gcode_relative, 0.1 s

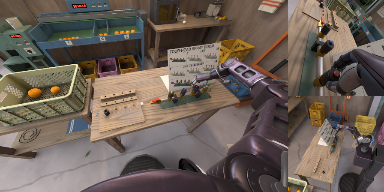R 499 -427 106, 0 1 -100, 46 89 1, 23, tips 13 21 104, 20 58 105, 6 56 105, -8 34 54, -18 33 48. Base. Head -9 52. Camera 125 -16 571, 61 -10 -79, -16 -99 0

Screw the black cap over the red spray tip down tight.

G91 G1 X-0.5 Y0.1 Z0.0 A0.1 B0.1 C-10.5 S8.3
M100 (thumb) 0.0 1.3 -0.4
